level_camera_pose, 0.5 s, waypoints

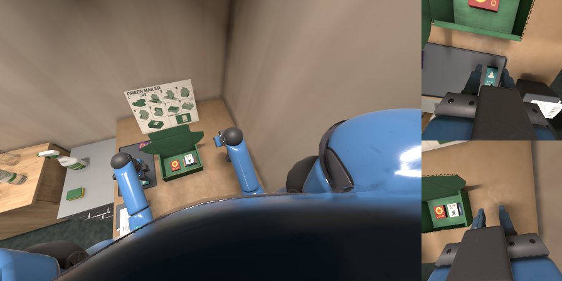R 53 656 368, -14 90 42, 95 0 31, 32. L -355 776 221, 8 100 2, 29 0 -96, 44. Base. Camera 869, 0 87 49, 100 0 0
R513664342486590542595500531032 L411694305508600502529500404044 B500500500

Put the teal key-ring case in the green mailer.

L398698299508600502528500404044
